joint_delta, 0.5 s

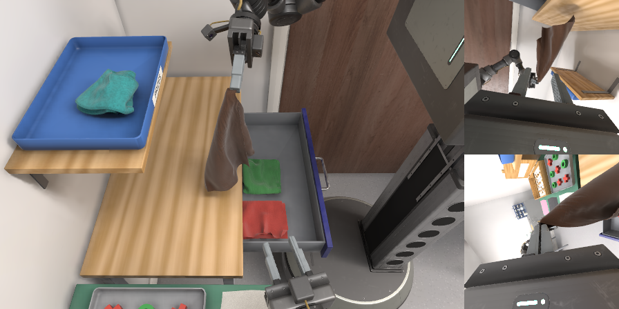R joints 49 23 -35 115 -69 -9 -19, 491 16 1146, 13 90 -41, -5 -40 -91, 2. L joints 20 70 -64 100 -2 48 43, 403 291 973, 26 -96 -9, 97 26 0, 42. Torso joints 841. Base. Camera 477 516 1557, 3 -61 -79, -100 -2 -2

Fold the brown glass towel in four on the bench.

R493500501498501500492503 L497462483441492524468500 T536 B500500500
